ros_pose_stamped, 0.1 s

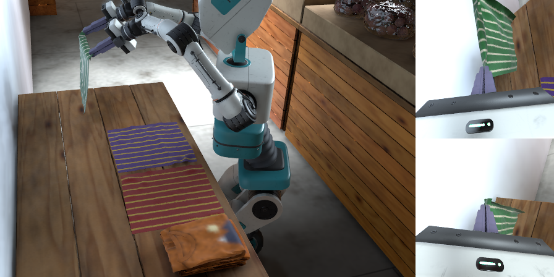R 726 -335 1120, 88 6 -47, -44 -27 -85, 2. L 632 -102 1122, 82 -10 -57, -57 -23 -79, 2. Base. Camera 99 1638 1864, 3 -85 -53, -100 -7 6
right_pose: {position: {x: 0.7265, y: -0.3351, z: 1.1196}, orientation: {x: -0.694, y: 0.505, z: -0.394, w: 0.329}}
right_gripper: {position: 0.0020}
left_pose: {position: {x: 0.6320, y: -0.1019, z: 1.1217}, orientation: {x: -0.679, y: 0.568, z: -0.389, w: 0.255}}
left_gripper: {position: 0.0021}
base: {forward: 0.0000, left: 0.0000, turn_left: 0.000}

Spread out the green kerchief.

right_pose: {position: {x: 0.7266, y: -0.3352, z: 1.1188}, orientation: {x: -0.694, y: 0.505, z: -0.394, w: 0.328}}
right_gripper: {position: 0.0026}
left_pose: {position: {x: 0.6321, y: -0.1016, z: 1.1210}, orientation: {x: -0.680, y: 0.568, z: -0.389, w: 0.255}}
left_gripper: {position: 0.0023}
